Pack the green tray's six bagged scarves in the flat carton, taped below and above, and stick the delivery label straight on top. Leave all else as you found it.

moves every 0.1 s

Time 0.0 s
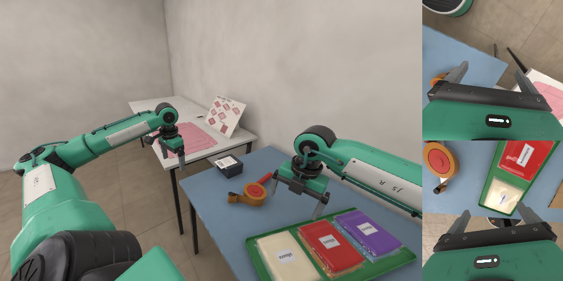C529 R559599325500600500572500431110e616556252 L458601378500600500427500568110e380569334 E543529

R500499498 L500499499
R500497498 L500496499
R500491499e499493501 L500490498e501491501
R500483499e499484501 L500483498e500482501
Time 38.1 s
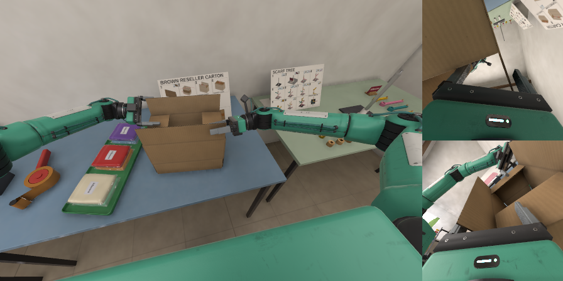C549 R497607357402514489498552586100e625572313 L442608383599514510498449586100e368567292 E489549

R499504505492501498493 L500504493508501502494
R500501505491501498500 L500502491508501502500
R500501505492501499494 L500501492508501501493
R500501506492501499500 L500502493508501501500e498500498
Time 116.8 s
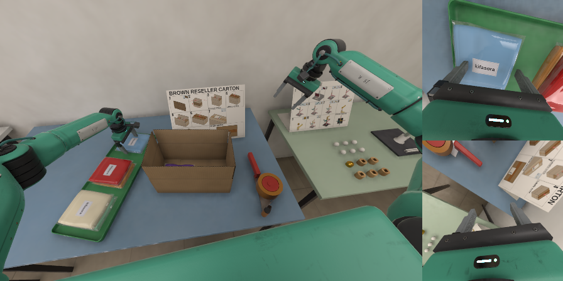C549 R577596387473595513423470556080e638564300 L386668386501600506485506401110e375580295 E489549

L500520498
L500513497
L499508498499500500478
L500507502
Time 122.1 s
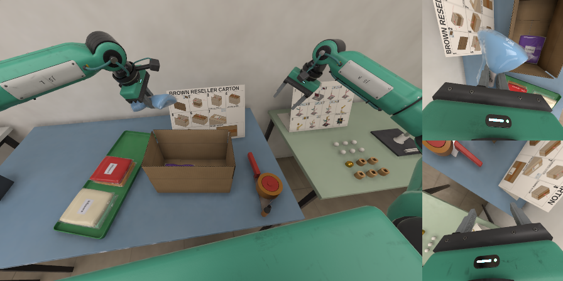C549 R577596387472595513423470556080e638565301 L447586366520593530493532406015e365542289 E489549

L557510470495499495500e520502519
L556511469495499496500
L556511469495499497500
L555510469495499497500
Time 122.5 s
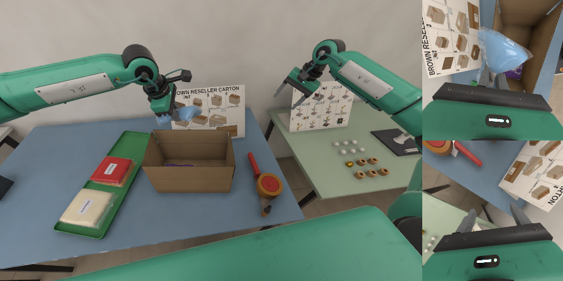C549 R577597387472595513423470556080e638565300 L472591353524594524496525403015e375543298 E489549

L551509471495499498500
L531505482
L510501493499500499500
L499499498
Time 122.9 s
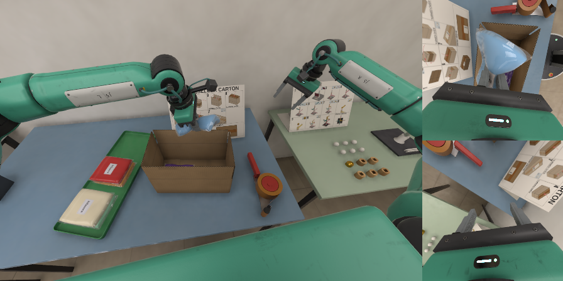C549 R577597387472595513423470556080e637565300 L486594345526595519498521402015e383544304 E489549

hold
hold
hold
hold
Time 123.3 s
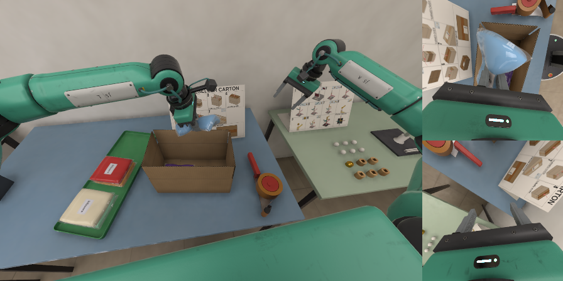C549 R577597387472595513423470556080e637565300 L486594345526595519498521402015e384544304 E489549

L499498499
hold
L499499499
hold
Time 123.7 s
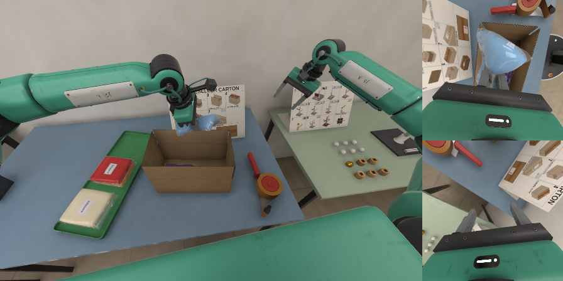C549 R577597387472595513423470556080e637565300 L486594345526595519498521402015e384544304 E489549

hold
hold
hold
hold
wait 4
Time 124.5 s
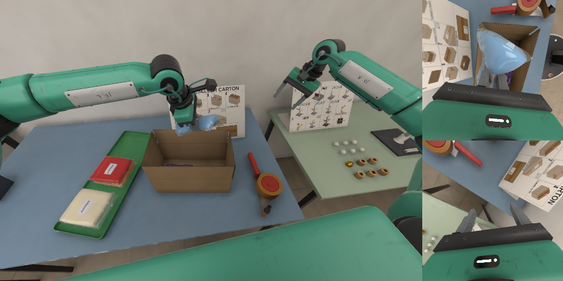C549 R577597387472595513423470556080e637565300 L486594345526595519498521402015e384544304 E489549

hold
hold
hold
hold
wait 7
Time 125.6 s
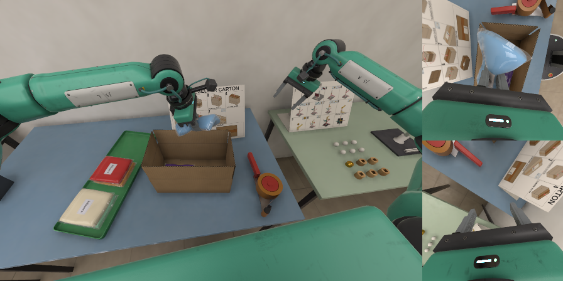C549 R577597387472595513423470556080e637565300 L486594345526595519498521402015e384544304 E489549

hold
hold
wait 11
L500519499
L500539500
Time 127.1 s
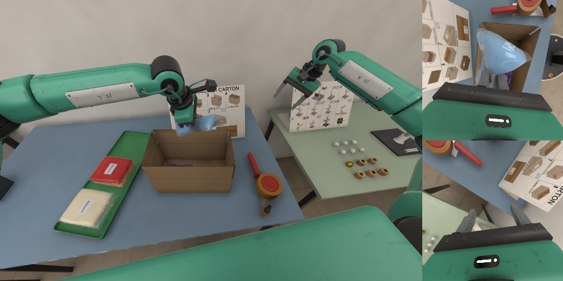C549 R577597387472595513423470556080e637565300 L487597345526595519498521402015e384546304 E489549

L500548500e502525503
L499547500e501523502
Re498500503 L500547499e503525502
L501547498500499500500e504526502
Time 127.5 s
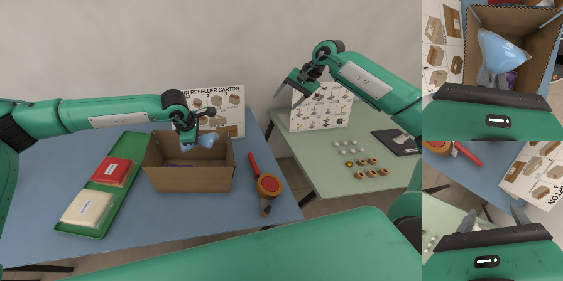C549 R577597387473595513423470556080e637564300 L487618346526595519497521402015e385556305 E489549

L505546498
L508545499
L509546499
L509545498
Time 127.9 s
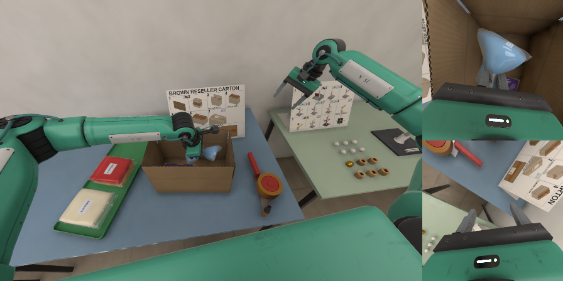C549 R577596387472595513423470556080e637564300 L490639346526595519498520402015e389568306 E489549

L508543498
L508541497
L506534497
L504528496
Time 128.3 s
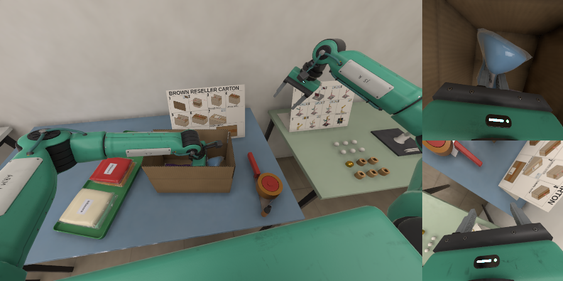C549 R577596387472595513423470556080e637564300 L494657345526595519498520402015e394579306 E489549

L503525495e508512500
L502524494500500500540e508511500
L501514496497500500540e506508500
L500504496494500500528
